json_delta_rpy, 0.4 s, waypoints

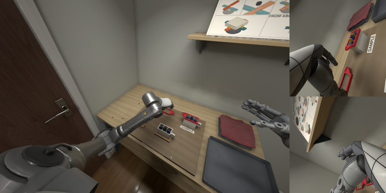R 528 -239 1200, 19 97 12, 98 -18 -7, 104, tips 9 -10 133, 25 112 135, 7 113 135, -11 113 131. L 664 91 945, 37 6 -93, -62 75 -21, 48, tips 11 -6 134, 16 -95 136, 7 -47 80, -11 -44 71. Base. Camera 134 33 1472, 72 31 -62, 39 -92 0

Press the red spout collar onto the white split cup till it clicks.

{"left": {"position": {"x": 58.1, "y": 7.8, "z": -19.7}, "rotation": {"roll": -3.7, "pitch": 14.9, "yaw": 25.8}, "grip": 0.48, "thumb": {"thumb_x": -0.4, "thumb_y": 1.3, "thumb_z": 0.0}, "index": {"index_x": 0.0, "index_y": -1.5, "index_z": -0.1}, "middle": {"middle_x": 0.1, "middle_y": -0.1, "middle_z": -0.5}, "ring": {"ring_x": 0.0, "ring_y": 0.0, "ring_z": 0.1}}, "base": {"forward": 0.1, "left": 0.0, "turn_left": 0.0}}
